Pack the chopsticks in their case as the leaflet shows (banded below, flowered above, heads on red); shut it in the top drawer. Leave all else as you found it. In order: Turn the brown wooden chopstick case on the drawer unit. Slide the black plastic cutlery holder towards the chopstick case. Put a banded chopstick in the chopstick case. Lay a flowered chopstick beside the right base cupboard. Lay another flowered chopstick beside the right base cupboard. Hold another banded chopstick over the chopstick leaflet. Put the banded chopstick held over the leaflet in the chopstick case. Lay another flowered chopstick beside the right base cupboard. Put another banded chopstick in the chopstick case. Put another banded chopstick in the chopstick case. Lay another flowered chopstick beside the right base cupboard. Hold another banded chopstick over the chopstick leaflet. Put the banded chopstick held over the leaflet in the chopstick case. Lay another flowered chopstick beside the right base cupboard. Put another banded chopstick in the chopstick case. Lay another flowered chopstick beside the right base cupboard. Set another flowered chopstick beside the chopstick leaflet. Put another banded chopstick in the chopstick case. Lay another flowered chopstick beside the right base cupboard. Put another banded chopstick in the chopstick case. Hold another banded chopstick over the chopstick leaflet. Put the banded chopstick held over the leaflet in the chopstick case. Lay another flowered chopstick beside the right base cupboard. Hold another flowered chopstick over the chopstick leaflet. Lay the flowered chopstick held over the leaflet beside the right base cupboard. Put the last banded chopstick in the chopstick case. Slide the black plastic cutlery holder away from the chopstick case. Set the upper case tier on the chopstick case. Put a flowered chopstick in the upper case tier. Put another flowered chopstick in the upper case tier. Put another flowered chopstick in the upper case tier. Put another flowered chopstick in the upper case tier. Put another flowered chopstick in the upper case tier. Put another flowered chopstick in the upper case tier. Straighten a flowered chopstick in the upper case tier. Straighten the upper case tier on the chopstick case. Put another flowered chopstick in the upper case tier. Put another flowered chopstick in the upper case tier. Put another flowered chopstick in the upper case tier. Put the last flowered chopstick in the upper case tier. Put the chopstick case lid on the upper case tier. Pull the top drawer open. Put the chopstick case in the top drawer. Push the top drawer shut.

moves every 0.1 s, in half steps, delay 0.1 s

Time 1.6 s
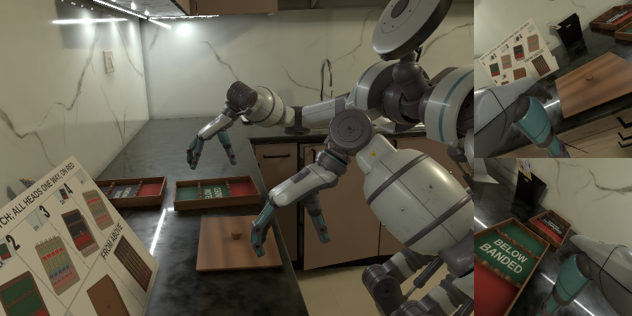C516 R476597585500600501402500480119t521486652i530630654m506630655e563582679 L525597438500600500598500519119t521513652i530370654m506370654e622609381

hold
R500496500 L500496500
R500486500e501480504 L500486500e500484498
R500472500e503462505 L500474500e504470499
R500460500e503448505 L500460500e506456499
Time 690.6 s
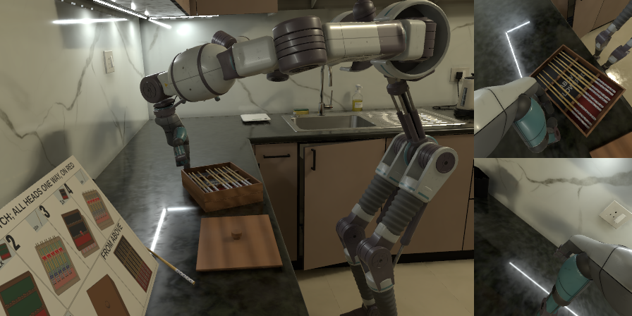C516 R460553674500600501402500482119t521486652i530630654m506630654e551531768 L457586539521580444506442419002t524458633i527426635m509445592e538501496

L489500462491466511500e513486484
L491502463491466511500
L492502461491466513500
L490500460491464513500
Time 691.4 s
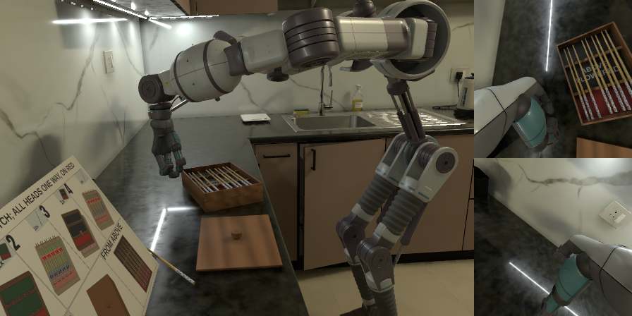C516 R460553674500600501402500482119t521486652i530630654m506630654e551531768 L454587523537578450553438442002t524458633i527426635m509445592e543497490

L491504459495466516500e517490480
L491506459496464514500
L491504459496464517500
L491506459496466517500
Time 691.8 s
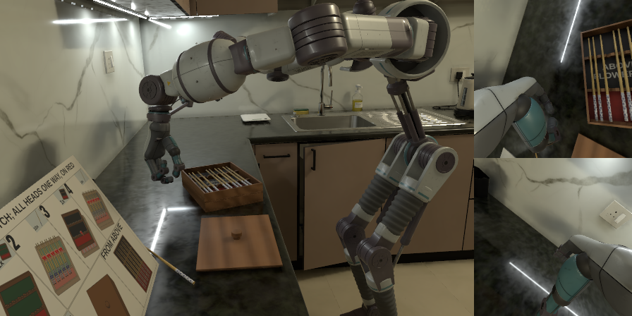C516 R460553674500600501402500482119t521486652i530630654m506630654e551531768 L452588515541580457572442461002t524458633i527426635m509445592e547496486

L492510457496466517500
L492508457496466517500
L491510459496466517500e518496483
L492508457498466518500e519494481
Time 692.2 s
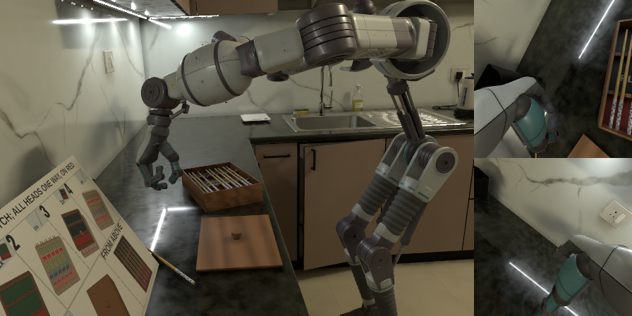C516 R460553674500600501402500482119t521486652i530630654m506630654e551531768 L450590506542584465585451482002t524458633i527426635m509445592e551496482

L492510457500466519500
L495512456500468519500
L493512455500468519500
L493512455501468520500
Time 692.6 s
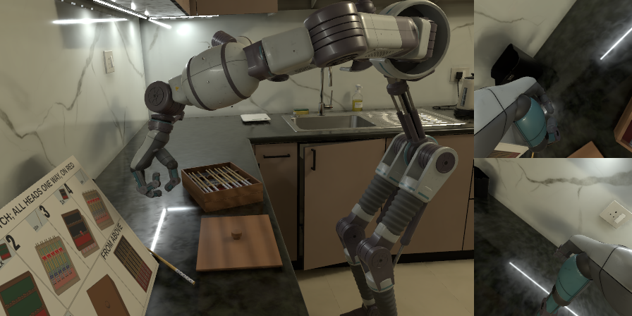C516 R460553674500600501402500482119t521486652i530630654m506630654e551531768 L448592498538589475592462504002t524458633i527426635m509445592e555496478

L493514455501466520500
L493514455500468522500e521504483
L492516457502468523500
L495516456505468522500
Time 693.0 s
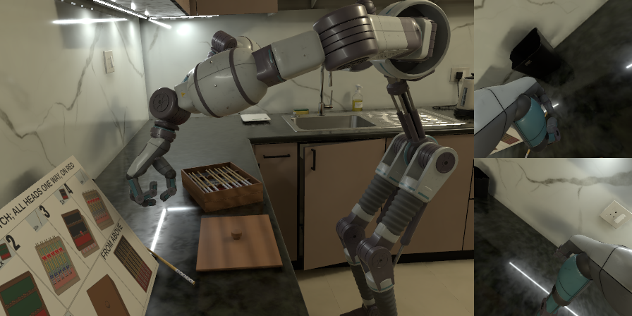C516 R460553674500600501402500482119t521486652i530630654m506630654e551531768 L446595489530594484593475526002t524458633i527426635m509445592e559498474

L496520455505468522500
L494520453504470524500
L494520453504470524500
L495520456505470522500e521514485
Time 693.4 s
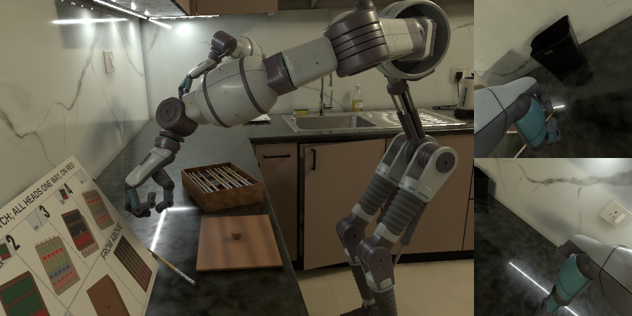C516 R460553674500600501402500482119t521486652i530630654m506630654e551531768 L444599480517598493588488546002t524458633i527426635m509445592e564501470

L497520460506474520500e518512488
L496516469505480518500
L496510476503486514500
L499508483502490508500
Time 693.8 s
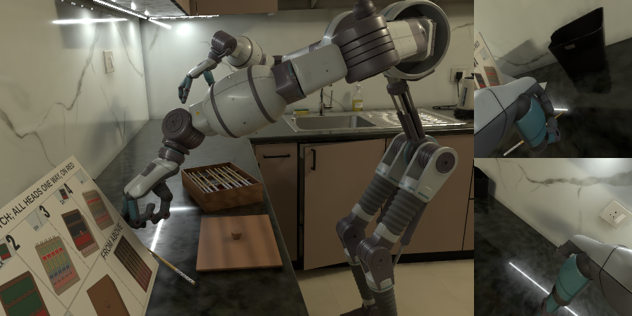C516 R460553674500600501402500482119t521486652i530630654m506630654e551531768 L443602473504600500579497561002t524458633i527426635m509445592e568504468

L499506490501494506500
L499504494
hold
hold
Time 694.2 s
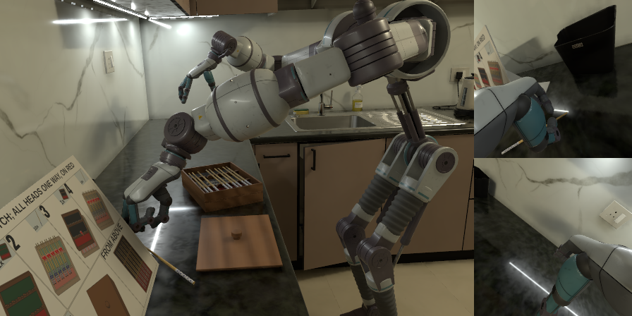C516 R460553674500600501402500482119t521486652i530630654m506630654e551531768 L443604470501600500577499564002t524458633i527426635m509445592e569505467

hold
L493520496t500501500i500499500
L488540490499498502500
L486550489
L488542490e484518514
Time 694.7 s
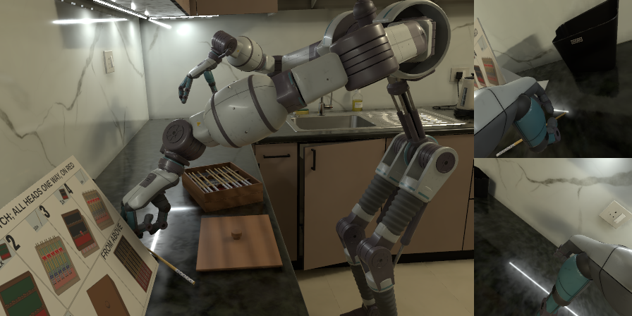C516 R460553674500600501402500482119t521486652i530630654m506630654e551531768 L441609469500600500577500564003t524459633i527425636m509445592e568508468

L493528496
L500518500
L503514499
L500512500
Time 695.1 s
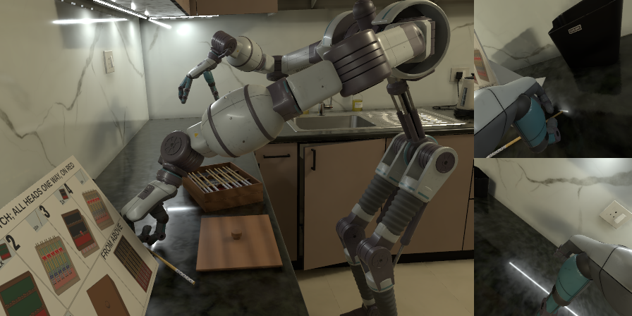C516 R460553674500600501402500482119t521486652i530630654m506630654e551531768 L440614468500600500577500564004t524459633i527425636m509445592e565511470

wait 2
L500506500i499498501
hold
Lt500498500i500500501
Lt500495500i500503501
hold
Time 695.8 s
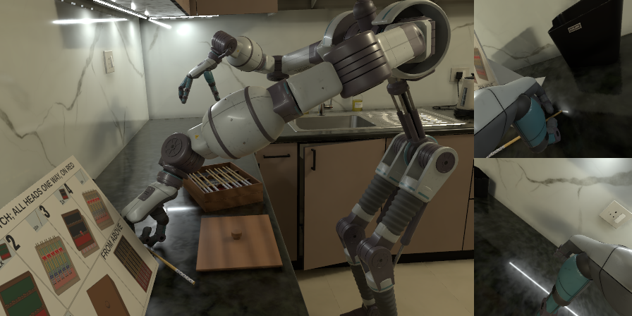C516 R460553674500600501402500482119t521486652i530630654m506630654e551531768 L440615468500600500577500564003t524459633i527425634m509445592e565512470

Lt500496500i500504501
Lt500497500i501504501
Lt500497500
Lt500497500i501504501
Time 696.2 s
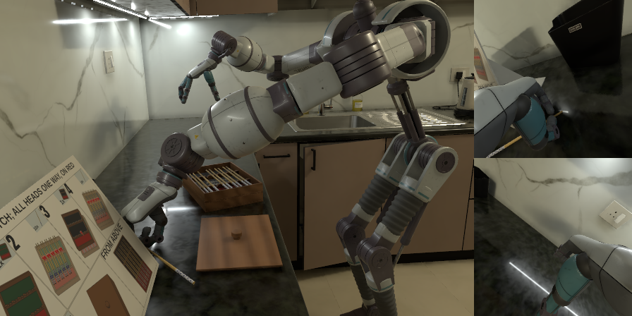C516 R460553674500600501402500482119t521486652i530630654m506630654e551531768 L440615468499600500577501564000t524454633i527429635m509445592e565512470

Lt500497500i500504501
Lt500496500
Lt500499499i500501499
Lt500497498i500502498m500500496
